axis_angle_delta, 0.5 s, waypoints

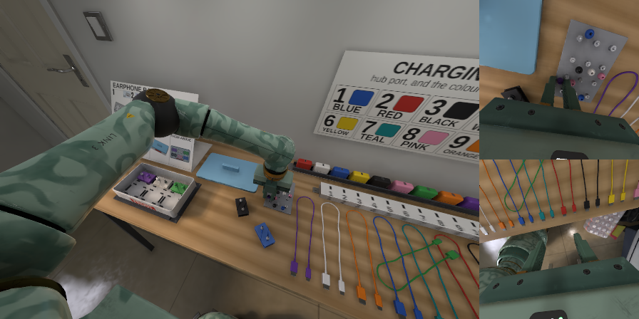R 304 -439 931, 1 0 -100, 0 -100 0, 56. L 519 36 779, 0 0 -100, 1 -100 0, 16. Base. Camera 194 27 1259, 67 24 -70, 34 -94 0

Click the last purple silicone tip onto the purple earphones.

right position: 0.0 0.0 0.0
left position: 0.0 0.0 -0.1; gripper: 0.8
base: 0.0 0.0 0.0
